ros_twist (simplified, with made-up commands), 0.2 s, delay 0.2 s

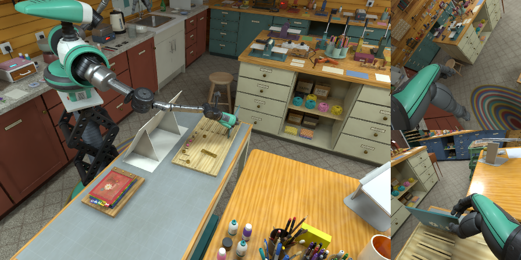R 642 -562 135, 56 42 -71, 54 -84 -7, 18, tips 15 31 124, 24 63 125, 6 63 125, -10 41 66, -22 39 59. L 507 228 584, 0 0 -100, -100 0 0, 96, tips 15 12 123, 21 -106 124, 4 -106 125, -13 -107 122, -28 -104 102. Base. Camera -196 -1410 977, 45 65 -61, 83 -56 1

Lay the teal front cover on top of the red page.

right_twist: {linear: {x: 0.000, y: 0.000, z: 0.000}, angular: {x: 0.00, y: 0.00, z: 0.00}}
right_gripper: {position: 0.015}
right_thumb: {thumb_x: 0.000, thumb_y: 0.011, thumb_z: 0.000}
right_index: {index_x: 0.000, index_y: -0.009, index_z: 0.001}
right_middle: {middle_x: 0.000, middle_y: -0.016, middle_z: 0.001}
right_ring: {ring_x: 0.000, ring_y: 0.000, ring_z: 0.000}
right_little: {little_x: 0.000, little_y: 0.000, little_z: 0.000}
left_twist: {linear: {x: 0.000, y: 0.000, z: 0.000}, angular: {x: 0.00, y: 0.00, z: 0.00}}
left_gripper: {position: 0.096}
left_thumb: {thumb_x: 0.000, thumb_y: 0.000, thumb_z: 0.000}
left_index: {index_x: 0.000, index_y: 0.000, index_z: 0.000}
left_middle: {middle_x: 0.000, middle_y: 0.000, middle_z: 0.000}
left_ring: {ring_x: 0.000, ring_y: 0.000, ring_z: 0.000}
left_little: {little_x: 0.000, little_y: 0.000, little_z: 0.000}
cmd_vel: {linear: {x: 0.000, y: 0.000}, angular: {z: 0.00}}
